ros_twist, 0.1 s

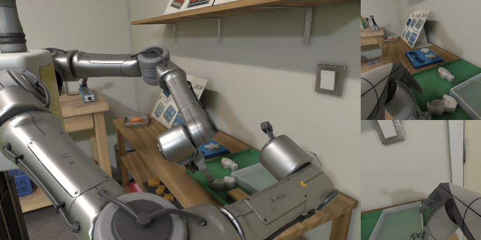R 710 -282 115, 12 73 -67, 99 -17 0, 29, tips 13 20 134, 16 82 136, 7 47 80, -11 44 71. L 535 -135 67, 55 0 -84, 0 -100 0, 25, tips 14 -22 134, 17 -79 135, 7 -47 80, -11 -43 71. Base. Camera 252 -810 480, 28 91 -31, 95 -30 -4

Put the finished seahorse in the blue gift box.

right_twist: {linear: {x: 0.000, y: 0.000, z: 0.000}, angular: {x: 0.00, y: 0.00, z: 0.00}}
right_gripper: {position: 0.029}
right_thumb: {thumb_x: 0.000, thumb_y: 0.000, thumb_z: 0.000}
right_index: {index_x: 0.000, index_y: 0.000, index_z: 0.000}
right_middle: {middle_x: 0.000, middle_y: 0.000, middle_z: 0.000}
right_ring: {ring_x: 0.000, ring_y: 0.000, ring_z: 0.000}
left_twist: {linear: {x: 0.128, y: 0.003, z: -0.022}, angular: {x: 0.00, y: 0.20, z: 0.00}}
left_gripper: {position: 0.025}
left_thumb: {thumb_x: 0.000, thumb_y: 0.000, thumb_z: 0.000}
left_index: {index_x: 0.000, index_y: 0.000, index_z: 0.000}
left_middle: {middle_x: 0.000, middle_y: 0.000, middle_z: 0.000}
left_ring: {ring_x: 0.000, ring_y: 0.000, ring_z: 0.000}
cmd_vel: {linear: {x: 0.000, y: 0.000}, angular: {z: 0.00}}
